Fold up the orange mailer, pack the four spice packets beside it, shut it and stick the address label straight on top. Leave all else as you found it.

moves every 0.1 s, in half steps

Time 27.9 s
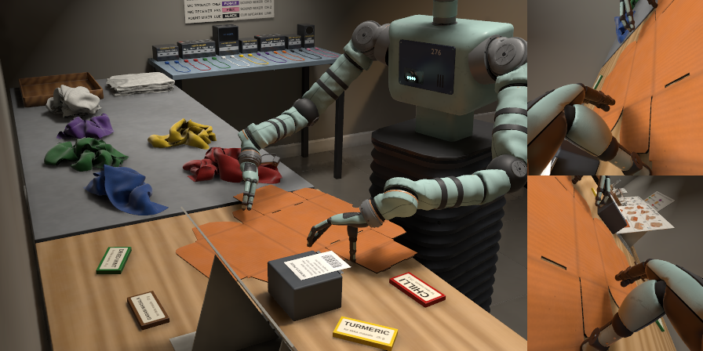C521 R484667614483594470503470405081t511489603i518589604m503590605e529629709 L534667549467594491591530473080t514513602i518411604m503410605e637629569

hold
R500498500500500500500t498503501 L500498500500500500500t498494502
R500496500t500502501i500499501m500498500 L500496500
R498472499t503500500i500493501m500493500 L493478501
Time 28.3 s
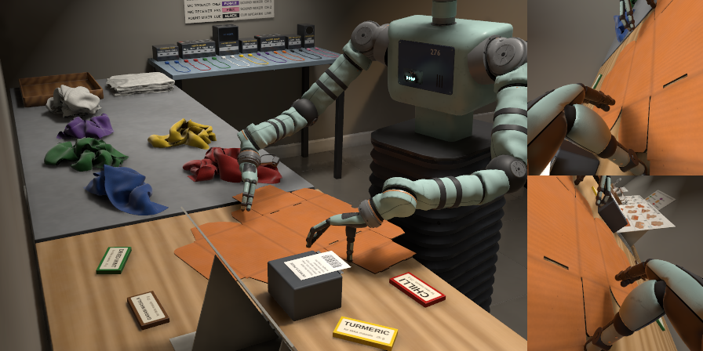C521 R484667613483594471502471404081t509491603i518589604m503589605e529629709 L533667548467594491592529473080t511507604i518411604m503410605e637629568

R499442502497498501500t503499500i500488501m500488500 L487456500t501502499
R502436505498504499500i500490500m500488500 L488450503501504498500t502504499
R507448508501512498500t501499500i500494499m500488500 L497458507503510495500
R525458523504520497500i500493499m500488500 L507468523504516486500
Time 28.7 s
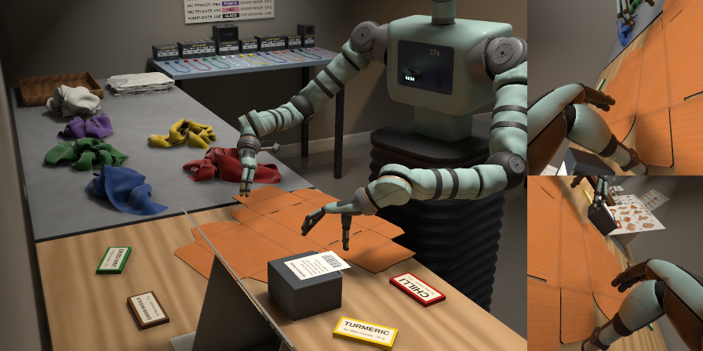C521 R484656614482594471499470404073t512490603i518575606m503575605e526627712 L531659549469595492591528470080t512509604i518411604m503410605e635626565

R547464542505530494500i500490500m500488500 L516472541506520478500
R567470555503536493500i500489500m500488500e544534547 L522476557506522477500
R582474560503536493500i500488500m500493500e558544540 L525480569506522477500
R590480553506536492500i500495500m500495500e563544525 L522482572507522475500
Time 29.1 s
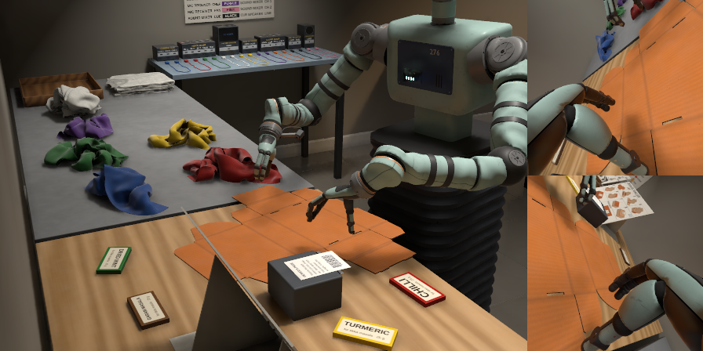C521 R497649625480596479474474407060t512490603i518563606m503561605e535634722 L536654561484599500589514456080t513510603i518411604m503410605e633621562

R594488539506536492500i500494500m500496500 L513490568507524475500
R600496522499534497500t500509502i500496499m500497499 L500496562504526482500
R611504508491532500500t500505501i500498500m500499500 L489502557500526491500
R625510496486530502500t500509501i500499500 L479508554499524497500
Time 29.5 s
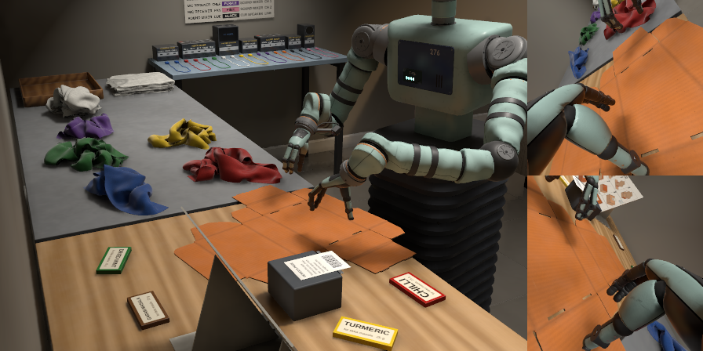C521 R516648631479596483452474416051t512494604i518558605m504558605e555644723 L537653573497600504582504443080t513510603i518411604m503410605e627618562

R636514493485530504500t500511500 L471512553498524499500
R630516492484530506500t500511500e609518502 L469518547497526501500
R614520491482530505500t500510500e562506509 L467520542497526501500
R582526494484526506500t500510500e539500511 L471524533498522499500
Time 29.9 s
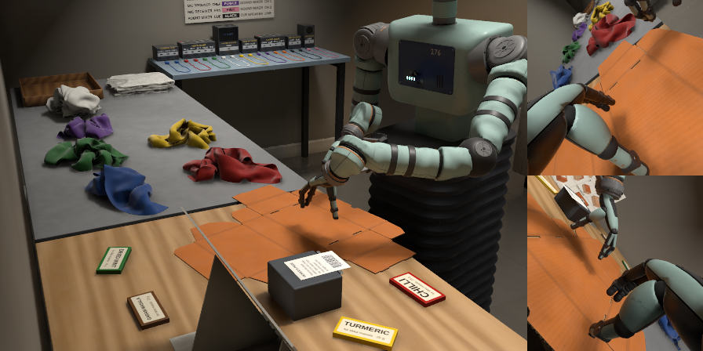C521 R546652628470592476434462436038t513507605i518557605m503558605e578649723 L530658585498600502567503426080t513510603i518411604m503410605e616618568

R551532499485520508500t500511500e530498516 L479526526498516499500
R531546505484510510500t500509500i500499500m500499500e517496530 L487530518497510501500
R519562511484502515500t501515497i500490497m500494498e506494540 L493536515
R511560510489500515500t500502500i500501500m500499500 L496534509
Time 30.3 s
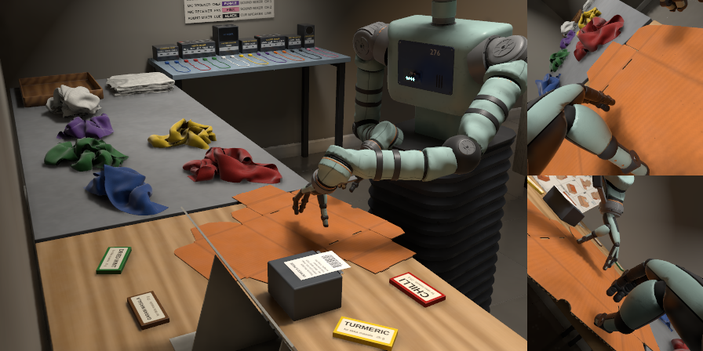C521 R554663629460586469432449448023t513519604i518555605m503557605e583648729 L526666589499600501561502421080t513510603i518411604m503410605e610618573

R504550506492500512500t500501500m500501500 L498528504500498500500
R496538498495500506500m500503501 L501522503
R490526493496500503500i500502500 L502518501
R492514494 L502510501
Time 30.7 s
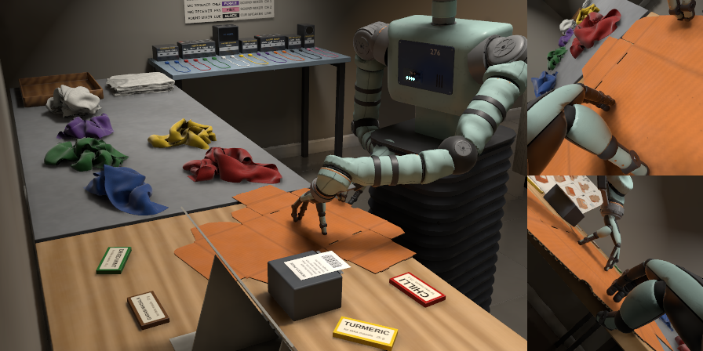C521 R553672628455582465435443450024t513521604i518558605m503557605e582648730 L525670589498600502561503421080t513510603i518411604m504411605e610620576

R496504498
hold
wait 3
R499498502 Lm499499501
hold
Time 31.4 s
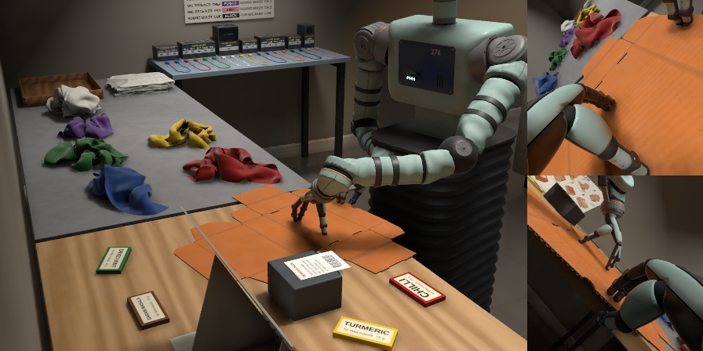C521 R553673628455582465435443450024t513521604i518558605m503558605e581648730 L525671589498600502561503421080t512511603i518411604m504411605e610620576

hold
R488494492 L503510499m499499501
R478490485499498502500 L503512499t501499500
R483480490494498508500
